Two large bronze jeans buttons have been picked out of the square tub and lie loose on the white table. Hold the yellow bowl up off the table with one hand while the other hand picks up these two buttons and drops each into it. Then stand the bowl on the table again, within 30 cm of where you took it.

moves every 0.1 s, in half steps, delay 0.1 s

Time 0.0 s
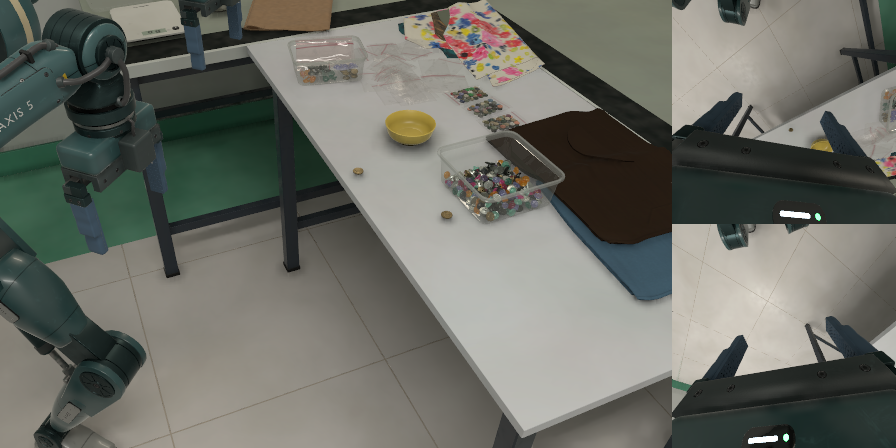C540 R435626402500600500538500593110e393582341 L448621503501600500538500592110e391567551

hold
R500504500 L500504500
R500514500e500514500 L500516500e500514500
R500530500e500530500 L500530500e500532500
R500544500e500544500 L500544500e500544500
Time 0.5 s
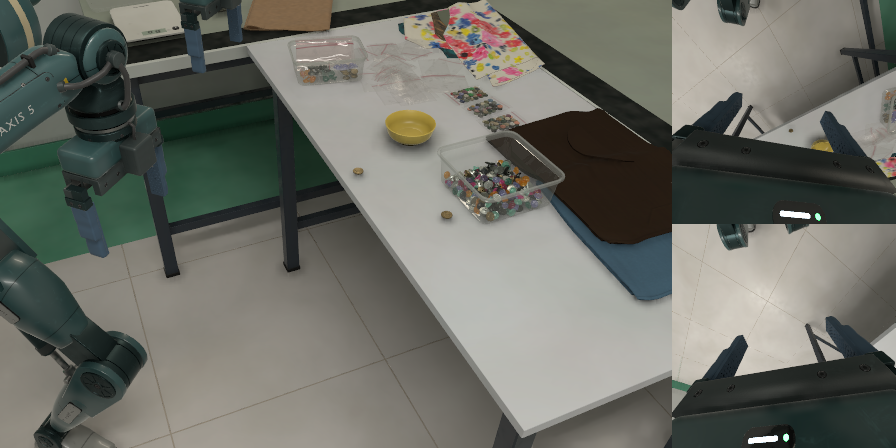C540 R435629402500600500538500593110e393586341 L448624503501600500538500592110e391570551

R500552500e500550500 L500552500e501548502
R500552500e502548499 L500552500e501546502
R500546500e500544500 L500546500e500542500
R500540500e500540500 L500540500e500540500
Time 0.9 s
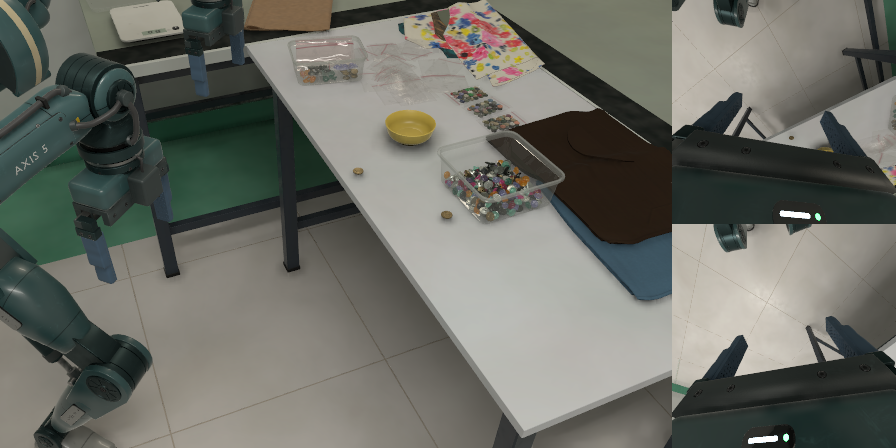C540 R435639402500600500538500593110e393595341 L449635503501600500538500592110e391580551

R500538500e500538500 L500538500e500540500
R500540500e500540500 L500540500e500540500
R500540500e500540500 L500540500e500540500
R500540500e500540500 L500538500e500540500
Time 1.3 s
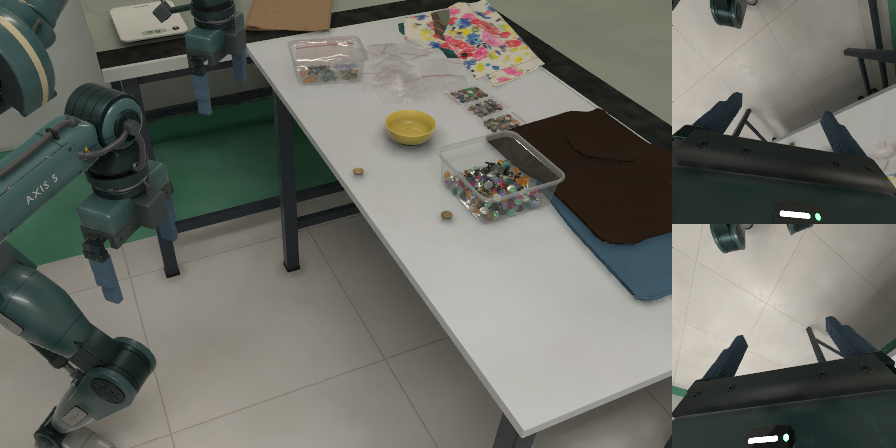C540 R435648402500600500538500593110e393604341 L448643503501600500538500592110e391588551

R500538500e500538500 L500538500e500540500
R500538500e500540500 L500538500e500540500
R500530500e498534501 L500530500e499536498
R500518500e500524503 L500516500e499526498
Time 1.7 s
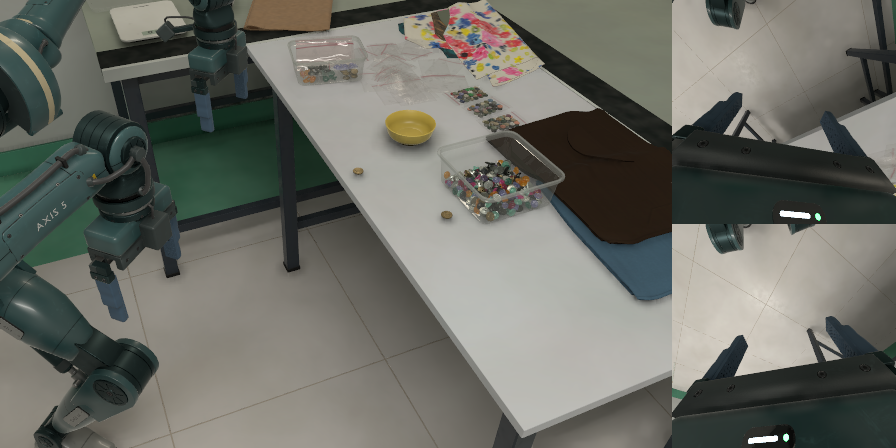C540 R435655402500600500538500593110e393612341 L448650503501600500538500592110e391596551

L500506500e499510498
hold
R500500500
hold
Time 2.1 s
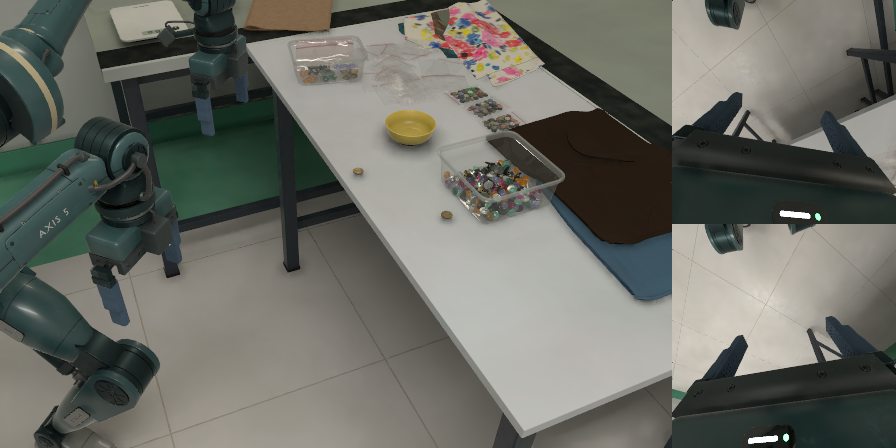C540 R435656402500600500538500593110e393613341 L448651503501600500538500592110e391597551

L500502500500500500460
R503500503500498497500 L505502503500496500460
R506500510502494493500 L515504505499488498460
R513498521502490487500 L526506509499480496460
R517498528504486483500 L537508512496470493460
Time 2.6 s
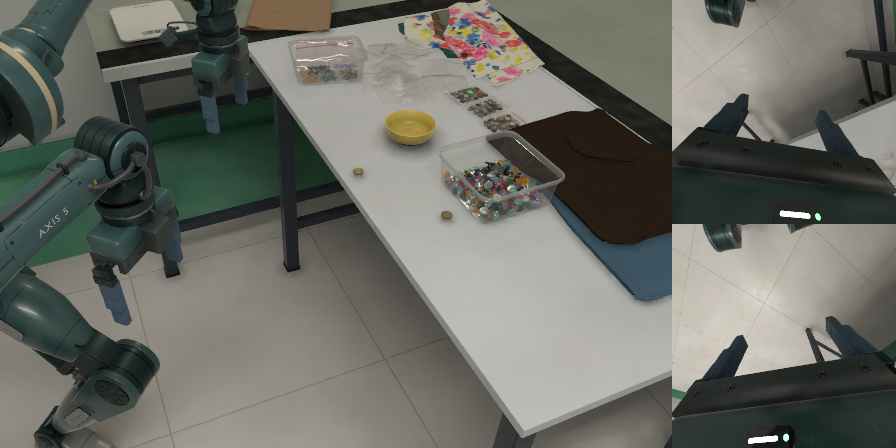C540 R436656404504600501535498594110e393613342 L450652503501600499533500594085e392598551

R520496535506482479500 L544508517496464493460
R523494538506478476500 L548510519496462493464
R526494539505478475500 L551510519496462493500
R524494540505480475500 L551510519495462491500
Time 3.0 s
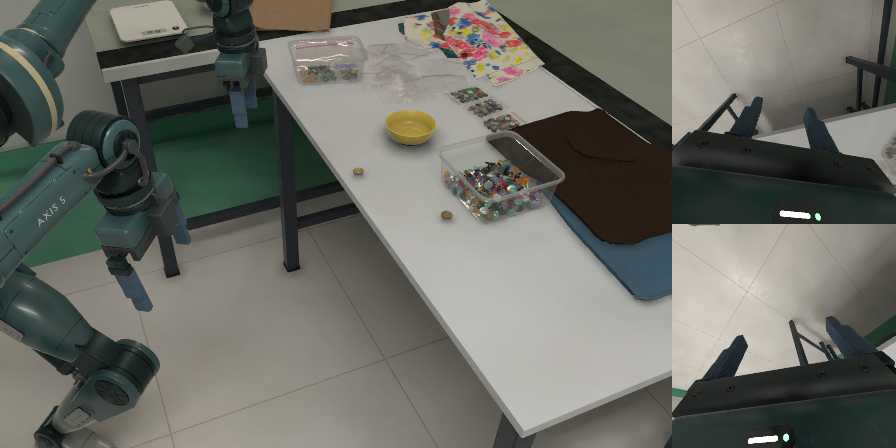C540 R441655411519598506521490597110e394613344 L460653507507600498508502600049e395598550

R526494541507480475500 L548510519496462493500
R524492543507478475500 L548510519496462493500
R524492540506478473500 L550510520496460493500
R523492541505478475500e502500506 L550510520496460490500e516492488
